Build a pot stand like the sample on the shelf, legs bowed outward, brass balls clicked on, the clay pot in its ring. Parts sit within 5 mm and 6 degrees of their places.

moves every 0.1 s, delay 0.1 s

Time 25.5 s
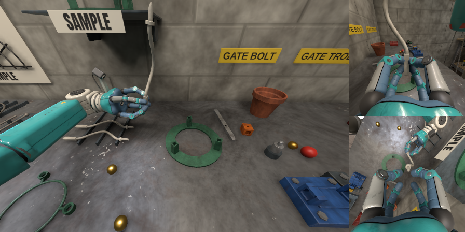C537 R492482316480598506513497599029t500479623i521500623m500521623r479500623e567458293 L480540319597490480479431431008t500510620i512500621m500488621r490500620e421538258 E503537

R499499499
R497504500501498500500 Lm501541454
R494510500501496501500 Lm501541454
R494515500501496501500 Lm501541454
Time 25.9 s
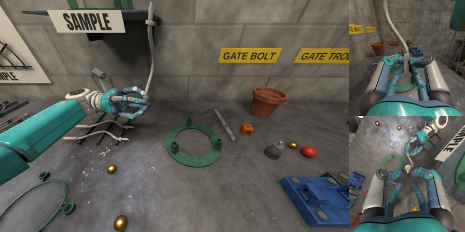C537 R491484316480598506511496599029t500479623i521500623m500521623r479500623e566459293 L480540319597490480479431431008t500510620i512500621m500488621r490500620e420538257 E503537

R495517500 Lm501541454
R495518500 Lm501541454
R495516500 Li459500450m501541454
R497513499 Lt501471474m501541454r539500461
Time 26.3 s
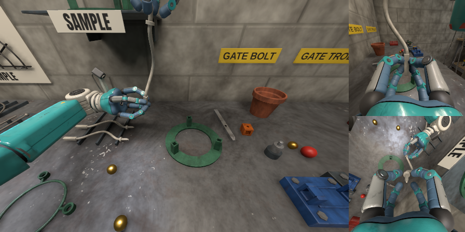C537 R489492317479598506509496600029t500479623i521500623m500521623r479500623e565463293 L480540319597490480479431431008t500510620i512500621m500488621r490500620e420538257 E503537

R498508499 Lt501471474m501541454
R499503499 Lt501471474m501541454
Lt501471474m501541454
Lt501471474m501541454
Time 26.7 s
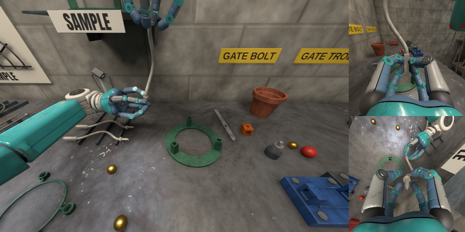C537 R488495317479598506509496600029t500479623i521500623m500521623r479500623e565466293 L480540319597490480479431431008t500510620i512500621m500488621r489500620e420538257 E503537

Rt500504500i497500500m500497500r503500500 Lt501471474m501541454
Rt500505500i491500500m500496500r510500500 Lt501471474m501541454
Rt500505500i493500500m500496500 Lt501471474m501541454
Rt500505500m500496500r505500500 Lt501471474m501541454
Rt500505500i496500500m500496500r503500500 Lt501471474m502541454
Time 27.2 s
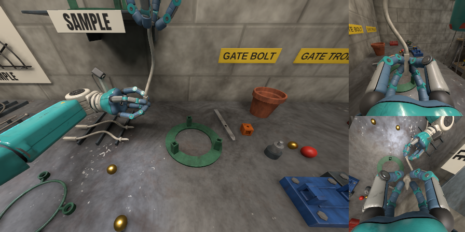C537 R488495317479598506509496600023t500482623i517500623m500518623r483500623e565466293 L480540319597490480479431431008t500510620i512500621m500488621r489500620e420538257 E503537

Rt500504500m500496500r502500500 Lt501471474m502541454
Rt500501499i499500499m500499499r502500499 Lt501471474m502541454
Rt500509494i485500491m500486492r516500491 Lt501471474m502541454
Rt500518488i474500481m500475483r527500481 Lt501471474m502541454
Rt500521485i469500476m500471478r531500475 Lt501471474m502541454
